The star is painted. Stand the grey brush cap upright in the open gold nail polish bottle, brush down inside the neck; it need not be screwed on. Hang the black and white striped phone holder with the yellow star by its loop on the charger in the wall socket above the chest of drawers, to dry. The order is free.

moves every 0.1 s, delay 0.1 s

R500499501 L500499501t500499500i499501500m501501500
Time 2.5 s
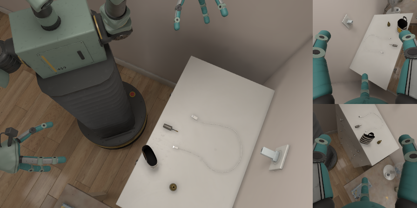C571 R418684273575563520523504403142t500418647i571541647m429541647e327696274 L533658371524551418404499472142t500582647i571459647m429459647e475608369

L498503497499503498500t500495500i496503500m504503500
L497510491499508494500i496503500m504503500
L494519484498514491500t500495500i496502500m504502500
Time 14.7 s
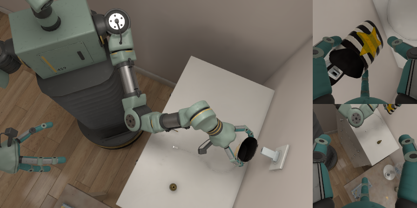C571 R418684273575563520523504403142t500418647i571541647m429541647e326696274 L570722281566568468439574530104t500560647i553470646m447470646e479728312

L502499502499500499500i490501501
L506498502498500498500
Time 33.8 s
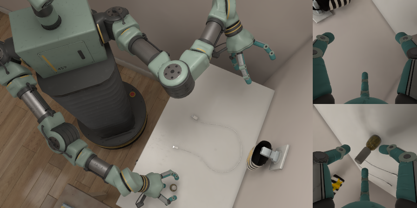C571 R510761248567574493475532591068t500457646i536521647m463521647e411718291 L582697349554563444456578545134t500575647i565462646m435463647e511665325

R486485503
R477475504
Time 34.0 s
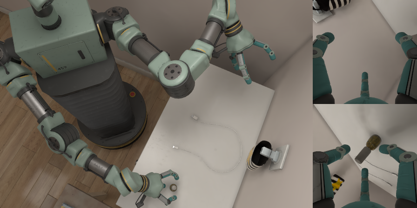C571 R510760248567573493475532591069t500457646i537521647m463521647e411718291 L582697349554563444456578545134t500575647i565462646m435463647e511665325

R471467504
R469460505
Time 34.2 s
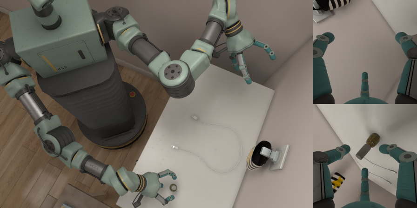C571 R507756248567574493475532591069t500457646i537521647m463521647e406719288 L582697349554563444456578545134t500575647i565462646m435463647e511665325

R470453505
R472448505
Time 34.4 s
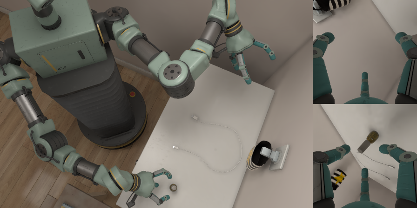C571 R502750248568573492475532591069t500457646i537521647m463521647e400719284 L582697348554563444456578545134t500575647i565462646m435463647e511665325

R474445504e480479485
R477448504
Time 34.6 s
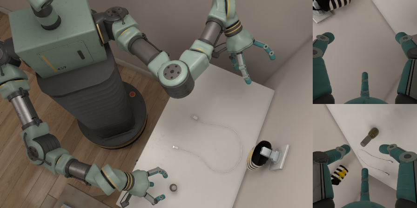C571 R498742249567573492475532591069t500457646i537521647m463521647e395717281 L582697349554563444456578545134t500575647i565462646m435463647e511665325

R480456503
R485469502501500500500
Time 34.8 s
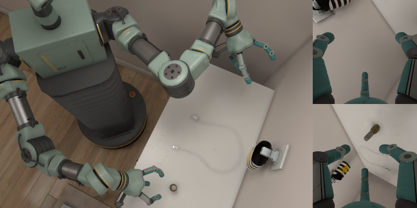C571 R493732250567573492475532591069t500457646i537521647m463521647e391712277 L582697349554563444456578545134t500575647i565462646m435463647e511665325

R491482502
hold
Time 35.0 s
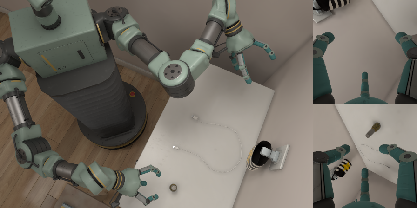C571 R492729250567573493475532591069t500457646i537521647m463521647e390710277 L582697349554563444456578545134t500575647i565462646m435463647e511665325

hold
R499498501
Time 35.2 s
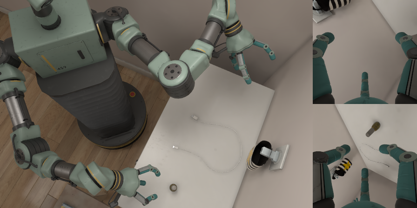C571 R491728250567574493475532592069t500457646i537521647m463521647e389710276 L582697349554563444456578545134t500575647i565462646m435463647e511665325

hold
hold
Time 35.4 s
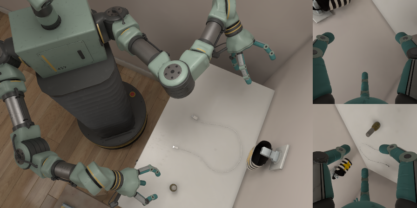C571 R492728250567574493475531592069t500457646i537521647m463521647e389710276 L582697349554563444456578545134t500575647i565462646m435463647e511665325

hold
hold
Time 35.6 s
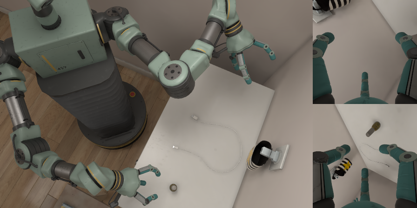C571 R492728250567574493475531592069t500457646i537521647m463521647e389709276 L582697349554563444456578545134t500575647i565462646m435463647e511665325

hold
hold
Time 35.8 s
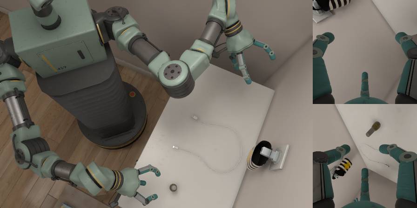C571 R492728250567574493475532592069t500457646i537521647m463521647e389709276 L582697349554563444456578545134t500575647i565462646m435463647e511665325

hold
hold
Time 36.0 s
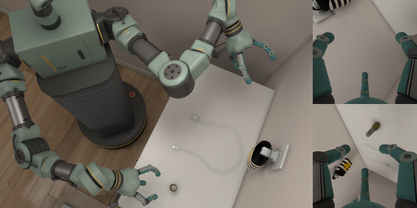C571 R492728250567574493475532592069t500457646i537521647m463521647e389709276 L582697349554563444456578545134t500575647i565462646m435463647e511665325

hold
hold
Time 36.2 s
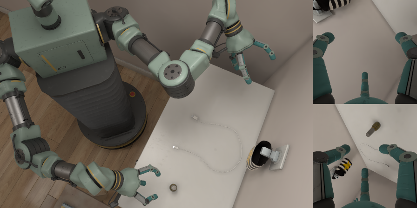C571 R492728250567574493475532592069t500457646i537521647m463521647e389709276 L582697349554563444456578545134t500575647i565462646m435463647e511665325

hold
hold
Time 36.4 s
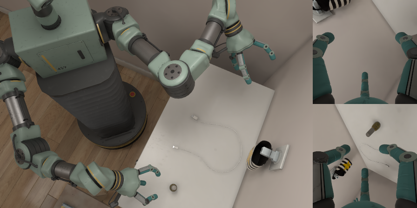C571 R492728250567574493475532592069t500457646i537521647m463521647e389709276 L582697349554563444456578545134t500575647i565462646m435463647e511665325

hold
hold
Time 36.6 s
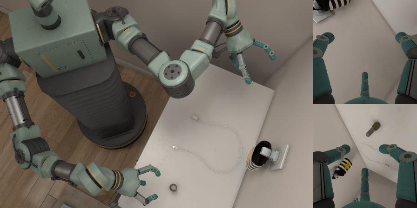C571 R492728250567574493475532592069t500457646i537521647m463521647e389709276 L582697349554563444456578545134t500575647i565462646m435463647e511665325

done
